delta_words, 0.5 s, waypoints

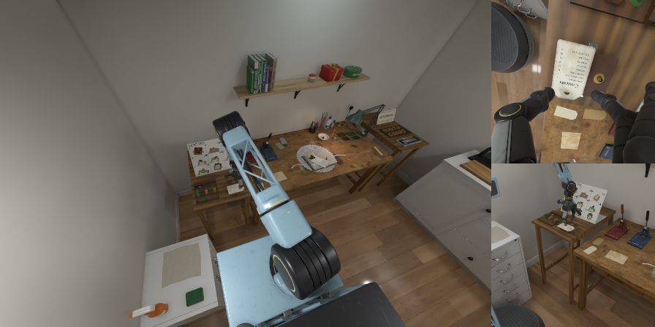R -63 1091 753, 0 100 0, -45 0 90, 67, tips 0 -46 176, 30 124 157, 0 44 178, -30 124 157. Base. Camera 2042, 0 75 66, 100 0 0

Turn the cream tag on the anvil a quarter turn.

R right 4 down 5 near 5 cw 9 open 1t500500500i500499500m500500500r500500500 B500500500
